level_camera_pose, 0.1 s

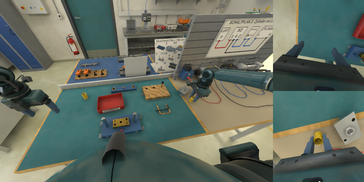R 395 485 413, 0 100 1, -18 -1 98, 28. L -429 370 230, 0 100 0, 98 0 17, 95. Base. Head -10 45. Camera 520, 0 71 71, 100 0 0
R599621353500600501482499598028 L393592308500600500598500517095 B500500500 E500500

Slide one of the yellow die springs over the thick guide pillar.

R595616352500600501482499598000 L393592308501600500598499517095
